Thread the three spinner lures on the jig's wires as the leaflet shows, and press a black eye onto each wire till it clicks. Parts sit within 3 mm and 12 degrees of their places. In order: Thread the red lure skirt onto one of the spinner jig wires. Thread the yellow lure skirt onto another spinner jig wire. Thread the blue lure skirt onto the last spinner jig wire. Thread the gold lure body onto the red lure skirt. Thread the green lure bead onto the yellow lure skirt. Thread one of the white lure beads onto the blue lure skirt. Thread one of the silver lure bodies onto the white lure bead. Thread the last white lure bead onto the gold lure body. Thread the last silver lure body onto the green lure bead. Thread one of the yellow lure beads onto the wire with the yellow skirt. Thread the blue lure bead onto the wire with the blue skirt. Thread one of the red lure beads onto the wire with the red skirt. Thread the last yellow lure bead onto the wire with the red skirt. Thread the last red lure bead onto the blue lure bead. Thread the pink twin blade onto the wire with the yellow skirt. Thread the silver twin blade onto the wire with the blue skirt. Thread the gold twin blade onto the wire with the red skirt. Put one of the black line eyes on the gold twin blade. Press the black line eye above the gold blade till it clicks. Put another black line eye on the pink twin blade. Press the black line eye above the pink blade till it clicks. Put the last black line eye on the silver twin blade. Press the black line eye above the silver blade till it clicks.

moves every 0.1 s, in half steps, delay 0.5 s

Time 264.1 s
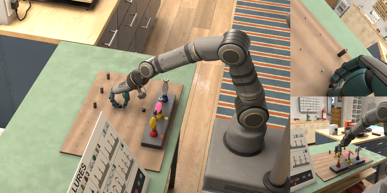C542 R484800571500600500403500523011t513528605i520552605m506551605e572712544

R502474500t500509497
R516448494t500507498m500497499
R540420481
R565404468498506500500i499497499
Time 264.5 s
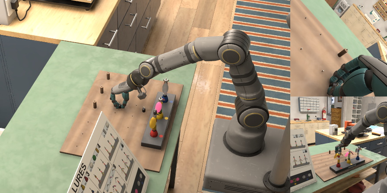C542 R484800571500600500403500523007t513529605i521547606m506549606e572712544

R584398460498516500500
R593398456499530498500i499496498m500496498
R595398455500540498500t501507498
R599402454502548499500
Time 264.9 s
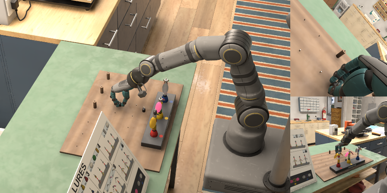C542 R485796571500600500403500523005t513531604i520548606m505549606e577710543

R606414453502552500500
R603436455502548500500
R587460461502540500500
R562480474500526498500
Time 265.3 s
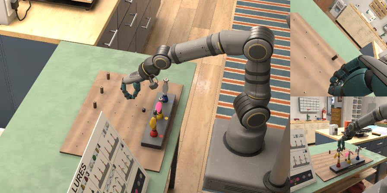C542 R498780564500600499405500531005t513531604i520547605m505549606e599708544

hold
hold
Rt500505499i499498500m500497499
R500500500500502498500
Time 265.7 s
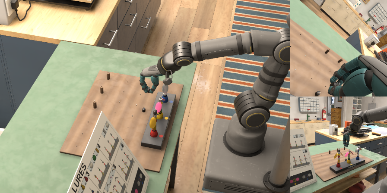C542 R514767557499600500416499555004t513531604i520547605m505548605e617711543

hold
Ri500497499
hold
hold
